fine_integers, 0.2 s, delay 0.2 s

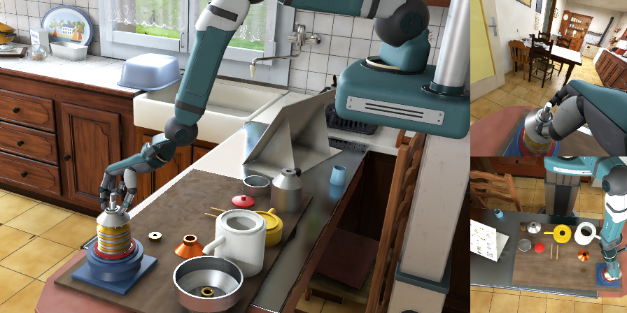R 580 349 184, 1 47 -88, 100 -2 0, 19, tips 16 23 124, 15 69 125, 7 44 63. Camera -49 1162 750, 35 -85 -39, -91 -40 6
57989,34905,18371,-19704,-19305,-4833,1861,1553,2304,12400,1544,6901,12534,667,4429,6297

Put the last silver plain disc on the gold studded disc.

58051,34850,17297,-19730,-19303,-4881,325,1643,3203,12208,1643,5989,12326,669,4437,6299
